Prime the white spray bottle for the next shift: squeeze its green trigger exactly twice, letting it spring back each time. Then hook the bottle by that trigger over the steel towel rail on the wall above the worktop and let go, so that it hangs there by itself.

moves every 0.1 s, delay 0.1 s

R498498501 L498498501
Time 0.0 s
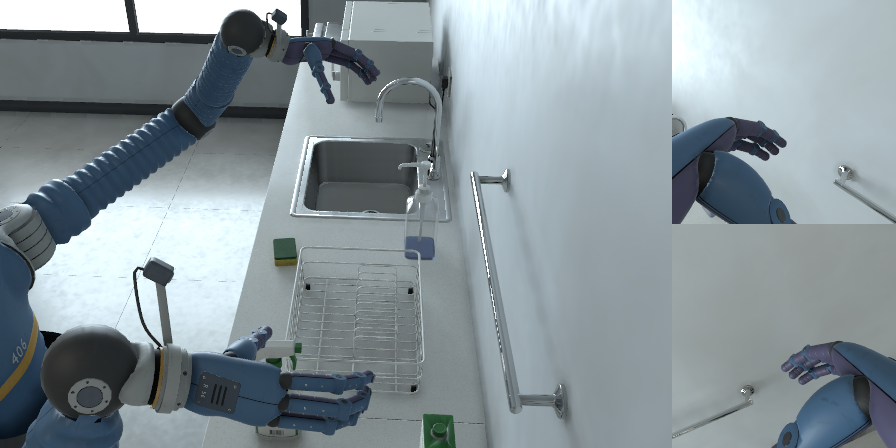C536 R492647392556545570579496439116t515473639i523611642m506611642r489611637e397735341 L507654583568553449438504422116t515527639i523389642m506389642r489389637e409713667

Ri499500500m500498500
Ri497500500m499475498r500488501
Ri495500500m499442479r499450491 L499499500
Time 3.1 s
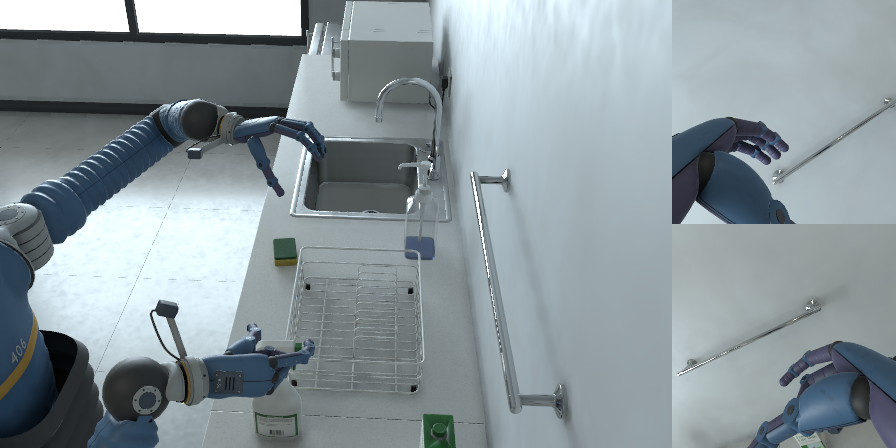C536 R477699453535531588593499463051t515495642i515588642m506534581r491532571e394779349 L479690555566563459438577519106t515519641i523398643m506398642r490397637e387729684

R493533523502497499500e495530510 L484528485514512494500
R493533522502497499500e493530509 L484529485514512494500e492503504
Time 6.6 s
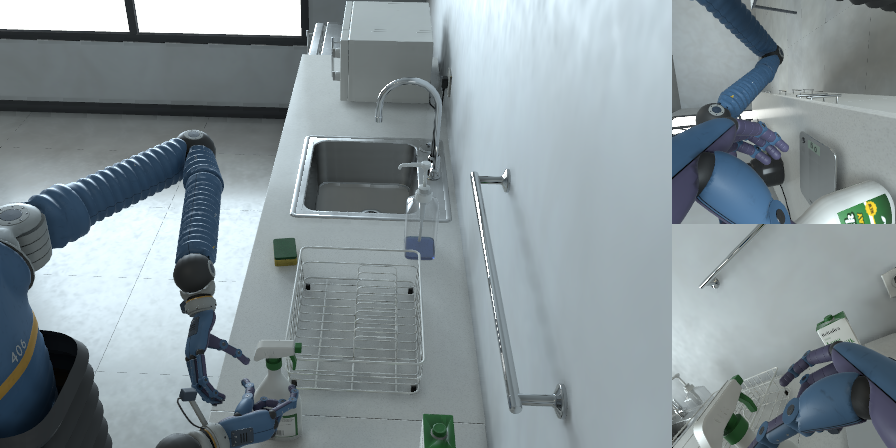C536 R466771495519521596598497481051t515495642i515588642m506534581r491532571e368830370 L444790518561574473541500591106t515519641i523398643m506398642r490397637e405741673

R501503515 L517515496497495494500t500494500i500504500m500505500r500505500
R503505520 L527523496497494492500t500494501m500505500r500505500
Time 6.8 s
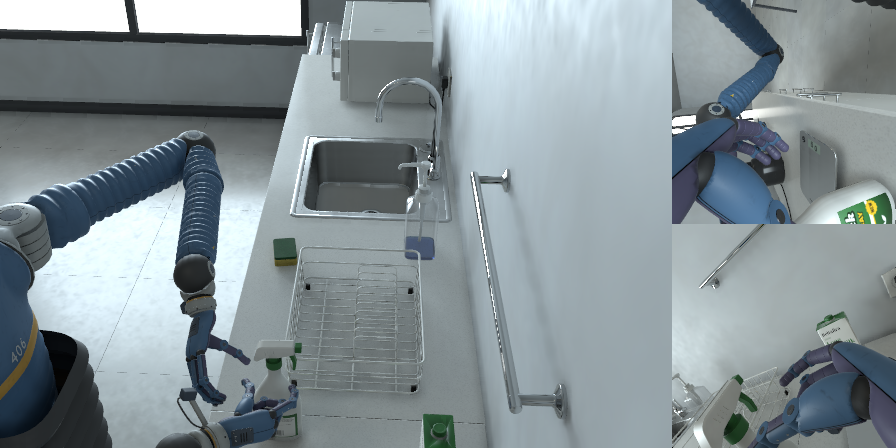C536 R467772497519521596598497481051t515495642i515588642m506534581r491532571e369832373 L446792518564572473538500592103t515517641i523399642m506399642r490398637e406745672

R503505520 L531525496497494491500t500496503i500504500m500505500r500505500
R502504518 L529523496498496494500t500495500i500504500m500505500r500505500
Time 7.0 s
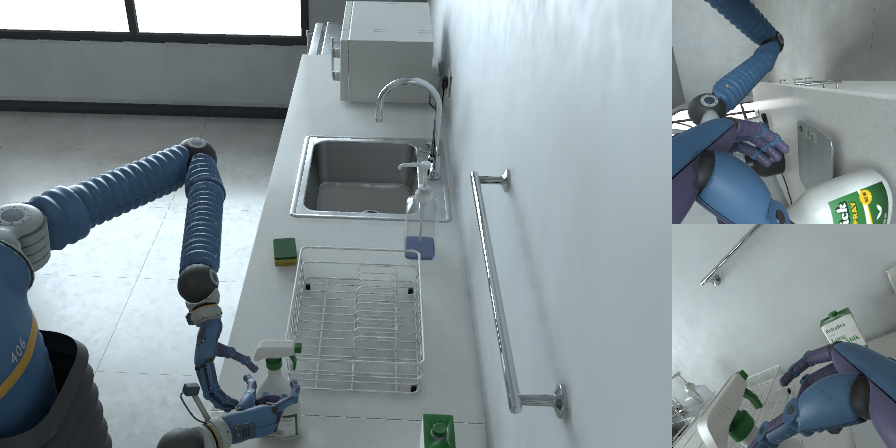C536 R468773501519521596598498481051t515495642i515588642m506534581r491532571e371834377 L453798517569568475534500594096t515513642i523402642m506403642r490402637e407751671

R502502514500501499500 L526520496499498497500t500498501i500504500m500505500r500505500
R501501511 L523516497t500497498i500504500m500505500r500505500
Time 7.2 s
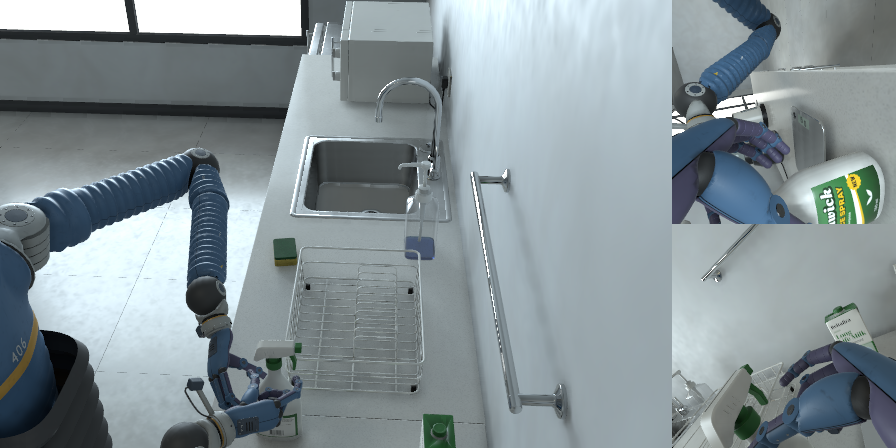C536 R468774505519521596598497481051t515495642i515588642m506534581r491532571e372836381 L459802517572565476532500595089t515510643i523405642m506406642r490405637e408755669

R500501510 L520514497500500499500t500497499i500504500m500505500r500505500
R500501509 L516511498t500497498i500504500m500505500r500505500
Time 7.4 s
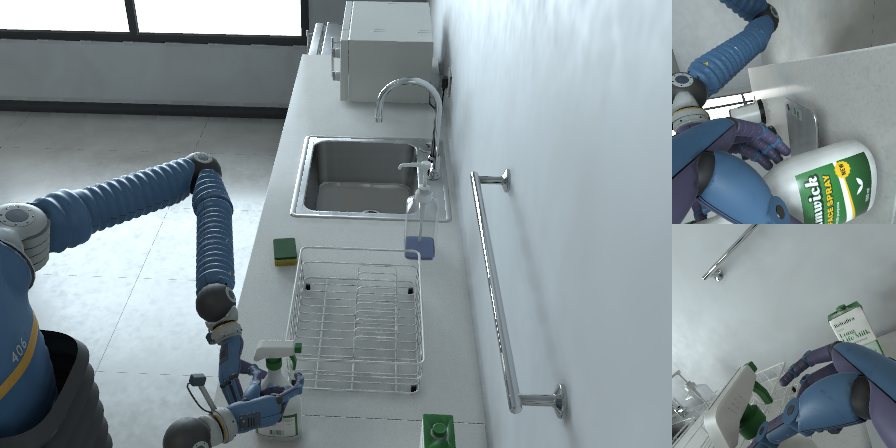C536 R469775507520521596598497480051t515495642i515588642m506534581r491532571e373837384 L464806516572565476532500595086t515509643i523407642m506410642r490409637e409756668

R501501509 L512508498i500504500m500505500r500505500
R501501509 L506503499t500496499i500504500m500505500r500505500
